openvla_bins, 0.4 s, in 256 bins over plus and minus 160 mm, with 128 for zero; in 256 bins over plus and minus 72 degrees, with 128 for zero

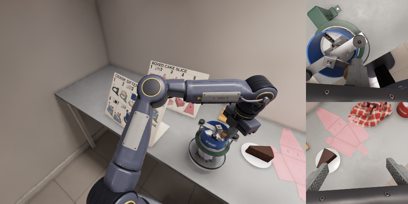R 563 168 402, 47 53 71, 34 63 -70, 110. L 311 130 561, 0 74 67, 32 64 -70, 0. Base. Head 35 42. Camera 722, 0 -74 -67

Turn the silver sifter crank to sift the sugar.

127 128 128 128 128 128 254 76 108 150 128 128 128 0 128 128 128 128 128
